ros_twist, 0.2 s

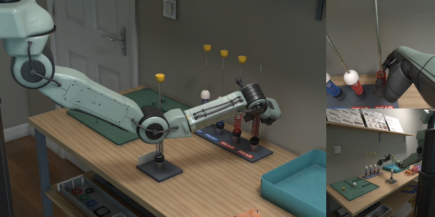R 797 347 138, -22 58 -79, 93 37 1, 11, tips 23 35 128, 24 76 131, 8 54 76, -13 52 67. Base. Camera 432 -1399 947, 1 92 -40, 100 -1 1

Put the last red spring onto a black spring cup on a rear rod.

twist: {linear: {x: 0.001, y: 0.001, z: -0.018}, angular: {x: 0.00, y: 0.00, z: 0.00}}
gripper: {position: 0.000}
thumb: {thumb_x: 0.000, thumb_y: 0.000, thumb_z: 0.000}
index: {index_x: 0.000, index_y: 0.000, index_z: 0.000}
middle: {middle_x: 0.000, middle_y: 0.000, middle_z: 0.000}
ring: {ring_x: 0.000, ring_y: 0.000, ring_z: 0.000}
cmd_vel: {linear: {x: 0.000, y: 0.000}, angular: {z: 0.00}}
